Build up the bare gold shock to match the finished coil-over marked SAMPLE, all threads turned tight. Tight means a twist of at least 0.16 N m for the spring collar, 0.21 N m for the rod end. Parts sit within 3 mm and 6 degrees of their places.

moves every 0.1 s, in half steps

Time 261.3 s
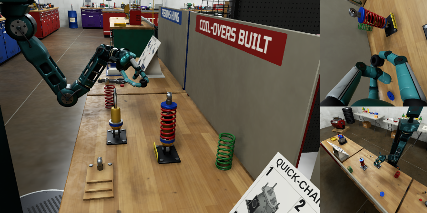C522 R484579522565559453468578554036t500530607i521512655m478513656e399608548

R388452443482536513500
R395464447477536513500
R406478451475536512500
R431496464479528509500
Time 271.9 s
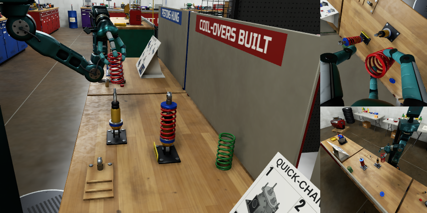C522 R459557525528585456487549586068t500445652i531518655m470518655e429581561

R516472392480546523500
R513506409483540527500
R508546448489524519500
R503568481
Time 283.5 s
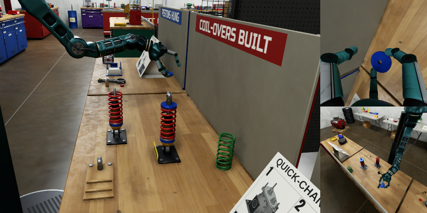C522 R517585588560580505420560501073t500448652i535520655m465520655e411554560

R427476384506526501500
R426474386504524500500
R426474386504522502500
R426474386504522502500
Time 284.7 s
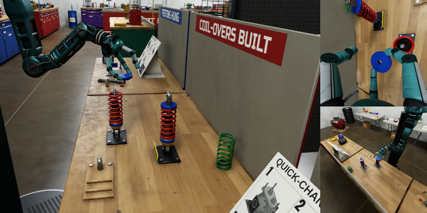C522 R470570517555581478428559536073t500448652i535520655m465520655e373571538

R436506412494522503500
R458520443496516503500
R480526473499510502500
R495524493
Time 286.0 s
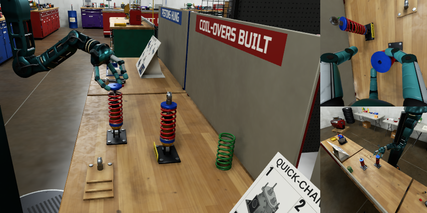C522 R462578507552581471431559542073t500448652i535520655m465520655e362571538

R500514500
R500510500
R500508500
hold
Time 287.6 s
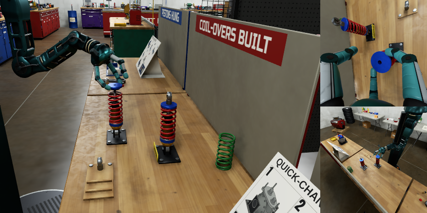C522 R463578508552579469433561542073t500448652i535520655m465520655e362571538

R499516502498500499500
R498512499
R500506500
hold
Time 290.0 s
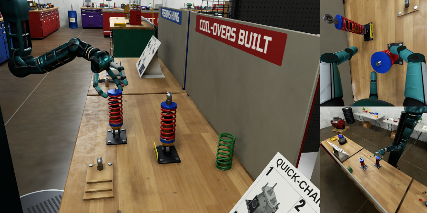C522 R462585508553579469432561541090t500448652i547527653m453527653e358571539

R472466514503502499500t500508500i493496500m507496500
R467456502515512497500t500512500i490494500m510494500
R473460478528524495500t500512500i490494500m510494500
R482476438537538495500t500511500i489494500m511494500
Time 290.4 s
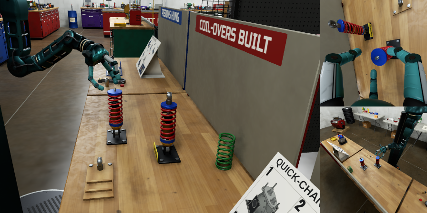C522 R457577507552581473437558552070t500459653i538522653m462522653e357571539

R490500401539546499500t500505500i491495500m509495500
R496530383536544506500t500504500i495497500m505497500
R500552384528540511500t500503499i497498499m503498499
R500568388523536517500t500509498i491495497m509495497
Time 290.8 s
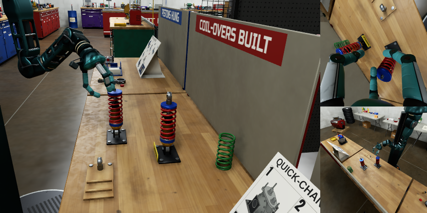C522 R455582486543588480457540581053t500466652i530517653m470518653e370571535

R499574394521532521500t500501500i499499500m502499500
R500580400519528524500
R502584401518528526500t500496501
R504588406519526528500
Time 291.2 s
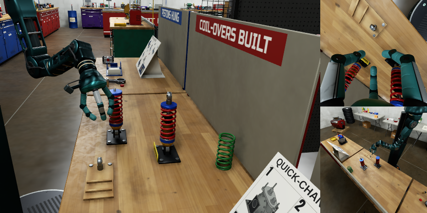C522 R455598465524596487471521593048t500468652i528516652m472516653e384568524

R504590413520522529500
R502586430517518528500
R500576450513514523500
R499558472507508516500
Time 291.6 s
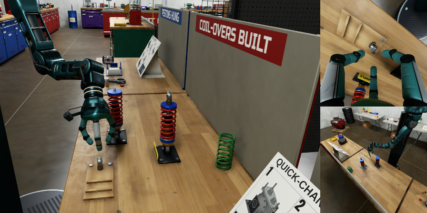C522 R455616450505600498482503598050t500467652i529517653m472516653e397559511

R501538487504504509500
R500522496502502505500
R501512498501502503500
hold
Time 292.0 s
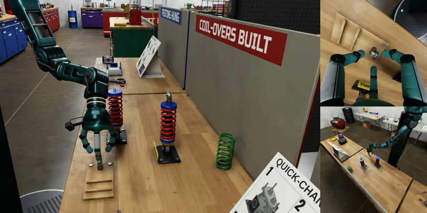C522 R455621448500600500484500599050t500467652i529517653m472516653e401556507

hold
hold
R499520502
R497540501
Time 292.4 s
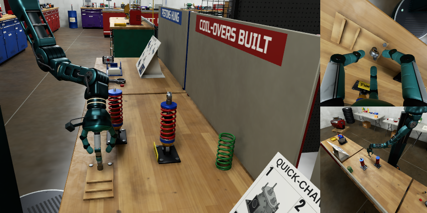C522 R455623448500600500484500599050t500467652i529517653m472516653e401556507

R497552501
R498550499498500499500
R500542500
R500530500
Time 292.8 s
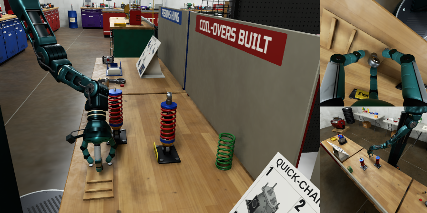C522 R454633448500600500484500599050t500467652i529517653m472516653e403554506

R500518500
R500510500
hold
hold
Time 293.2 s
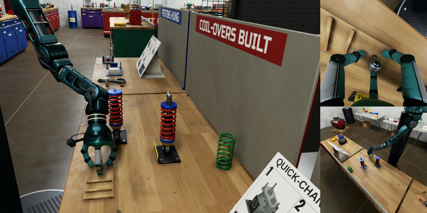C522 R455635448500600500484500599049t500467652i528516652m472516653e404553505

Rt500503500i498499500m503499500
Rt500505500i496498500m505497500
hold
Rt500505500i496498500m505497500
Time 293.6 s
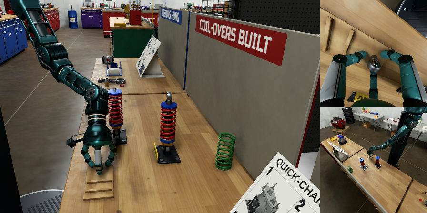C522 R454636449500600500484500599040t500471652i525514652m476514653e404553505

Rt500505500i496498500m505497500
Rt500505500i496498500
Rt500505500i496498500m505497500
Rt500505500i496498500m505497500
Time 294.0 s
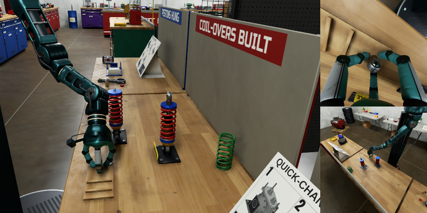C522 R454636449500600500484500599028t500478652i520512652m481511653e404553505

Rt500505500i496498500m505497500
Rt500505500i496498500m505497500
Rt500505500i496498500m505497500
Rt500505500i496498500m500500499
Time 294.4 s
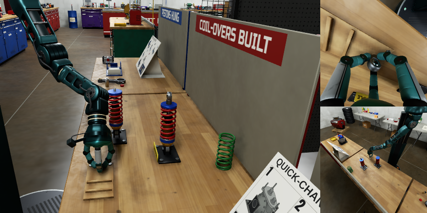C522 R455635449500600500484500599018t500484653i516509652m486508653e404553505

Rt500505500i496498500
Rt500499500i496498500
Rt500503498i496498498m507496498
Rt500508496i490495495m513492495
Rt500508496i492496495m512493495
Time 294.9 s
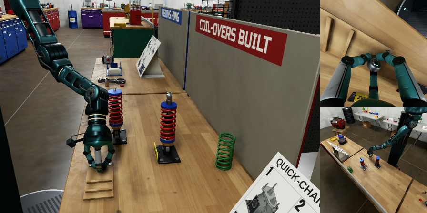C522 R454636449500600500484500599015t500485652i514508653m486508653e404553505

Rt500509496i490495494m512493494
Ri489494494
Ri489494494m512493493
Ri489494494
R500496500i489494494
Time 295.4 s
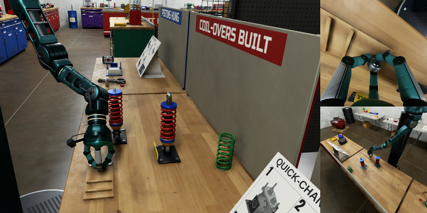C522 R454636448500600500484500599014t500486652i514508652m486508652e404553505

R499474502
R502446505498498499500
R505420521496492495500
R506406540493486492500t500509496i488494494m514492493
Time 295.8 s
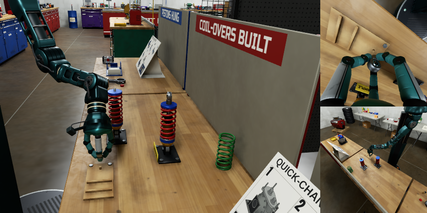C522 R455624451502600498481503598014t500486652i514508652m486508652e400558509

R507398561491482488500t500511495i486493492m515491492
R510394576491478488500t500512494i484492491m517490490
R513396592491474491500i484492491
R515398597492470493500i484492491
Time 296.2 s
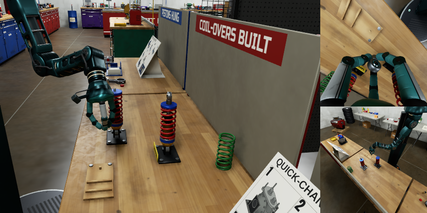C522 R457602467511599491466512593014t500486652i514508652m487508652e391565520

R515402602495468497500i484492491
R513406605497468501500
R513412610502466505500
R513418614505462512500
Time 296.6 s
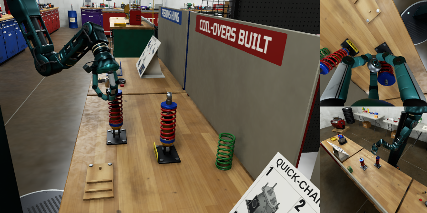C522 R459583489512599492445513582014t500486652i514508652m487508652e391566527

R513436610507462516500
R510458602510464519500
R507488575509470516500
R504510543507480513500
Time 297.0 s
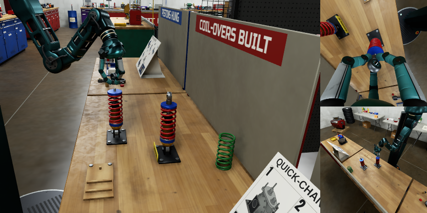C522 R461577507502600498426503568014t500486652i514508652m487508652e398564530

R502518517505490507500
R502514505
R500508500i484492491
Ri484492491
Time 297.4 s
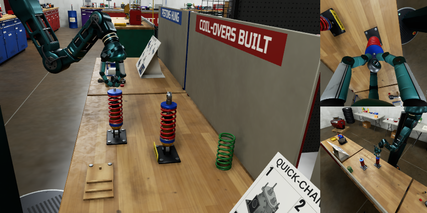C522 R461579508500600500425500566014t500486652i514508652m487508652e398564531

Ri484492491
Ri484492490
Ri484492490
R500506500i484492491
R500516500i484493491
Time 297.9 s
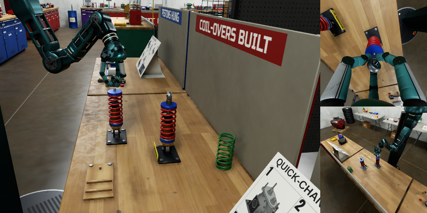C522 R461580509500600500425500566013t500486652i513508651m487508652e398564531

R499520502i484493491
R499514502i484493491
R500508500i484493491
R501504498498500499500i484493491
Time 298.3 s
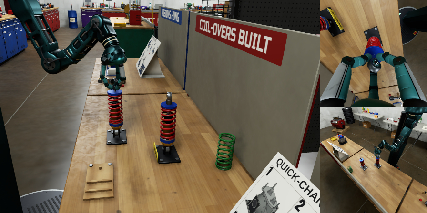C522 R461583509500600500425500566013t500486652i514508652m487508652e396565531

Ri484493491
Ri484493491
Rt500510495i485494492m515491492
Rt500505498i493497497m507496497
Rt500499500i500500501m500500501
Ri501500500m499500500
Rt500498500i501501500m499501500
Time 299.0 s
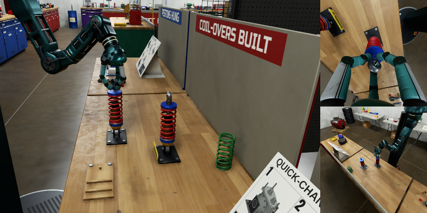C522 R461583509501600500425501566017t500485652i515509652m485509653e396565531

Rt500498500i502501499m499501499
Rt500496500i503502499m497502499
Rt500490500i509505500m491505499
Rt500485500i513507500m487508499
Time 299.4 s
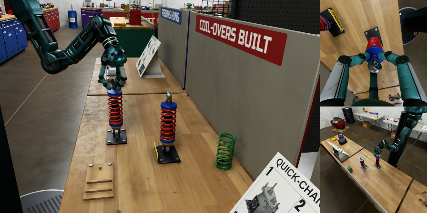C522 R461583509500600500425500566030t500478652i520512652m479512652e396565531

Ri510506501m490506500
hold
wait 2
R500498500
hold
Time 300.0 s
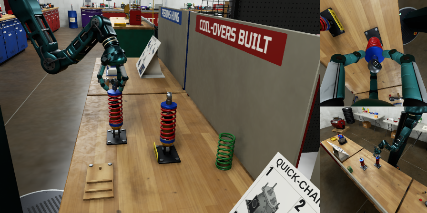C522 R461583509500600500425500566048t500468652i528516652m472516652e396565531

hold
R500498500
hold
R500496500
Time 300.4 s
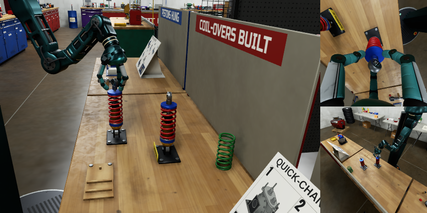C522 R461582509500600500425501566048t500468652i528516652m472516652e396565531

R499492502
R499488502
R499484502
R498482499
